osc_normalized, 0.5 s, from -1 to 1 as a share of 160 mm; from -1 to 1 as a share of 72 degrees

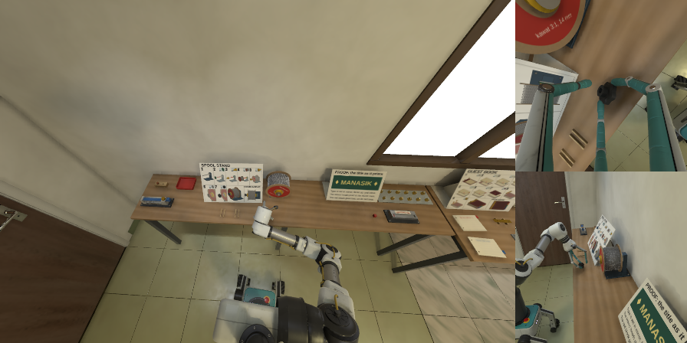R 553 37 819, 45 2 -90, -89 -4 -45, 46, tips 0 -28 200, 27 14 200, -26 14 200. Base. Camera 67 5 1905, 60 9 -79, 14 -99 0

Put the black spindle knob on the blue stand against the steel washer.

[-0.034, 0.001, -0.032, -0.018, 0.284, 0.018, 0.65, 0.000, 0.000, 0.000, -0.010, 0.000, -0.003, 0.007, -0.003, -0.001, 0.000, 0.000, 0.000]
